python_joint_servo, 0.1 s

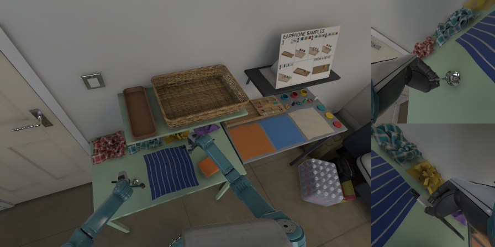R joints 51 9 -27 66 13 -67 18, 661 -164 69, 0 0 -100, 100 7 0, 12, tips 15 31 125, 21 58 125, 4 58 126. L joints 56 48 -68 103 26 -69 70, 542 256 60, 0 0 -100, -98 -20 0, 0, tips 14 -40 124, 21 -49 125, 4 -53 125. Torso joints 278. Base. Camera 156 110 1095, 53 -23 -81, -32 -95 6
right.servo_j([0.889, 0.153, -0.469, 1.157, 0.232, -1.167, 0.315])
right.gripper.move(0.012)
right.move_thumb(0.015, 0.031, 0.125)
right.move_index(0.021, 0.058, 0.125)
right.move_middle(0.004, 0.058, 0.126)
left.servo_j([0.973, 0.843, -1.188, 1.799, 0.460, -1.205, 1.222])
left.gripper.move(0.000)
left.move_thumb(0.014, -0.040, 0.124)
left.move_index(0.021, -0.049, 0.125)
left.move_middle(0.004, -0.053, 0.125)
torso.move(0.278)
base.move(0.000, 0.000, 0.000)

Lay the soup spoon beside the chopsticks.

right.servo_j([0.888, 0.126, -0.481, 1.178, 0.197, -1.193, 0.352])
right.gripper.move(0.000)
right.move_thumb(0.016, 0.042, 0.121)
right.move_index(0.020, 0.052, 0.123)
right.move_middle(0.004, 0.055, 0.124)
left.servo_j([0.978, 0.854, -1.190, 1.810, 0.477, -1.183, 1.185])
left.move_thumb(0.015, -0.042, 0.123)
left.move_index(0.021, -0.046, 0.124)
left.move_middle(0.004, -0.052, 0.125)
